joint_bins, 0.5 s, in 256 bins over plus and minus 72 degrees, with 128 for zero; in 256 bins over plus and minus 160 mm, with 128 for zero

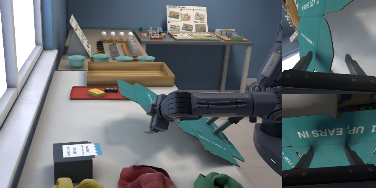R joints -81 38 -43 132 -102 22 139, 418 -25 7, 74 0 -67, 0 100 0, 80. L joints 11 60 23 32 18 78 -16, 708 131 116, 21 -82 -53, 27 57 -78, 86. Torso joints 322. Base. Camera 919 1252 596, -14 -93 -33, -99 14 4

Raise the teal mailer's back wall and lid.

128 128 128 128 128 128 128 186 127 129 128 130 128 125 128 185 128 128 128 128
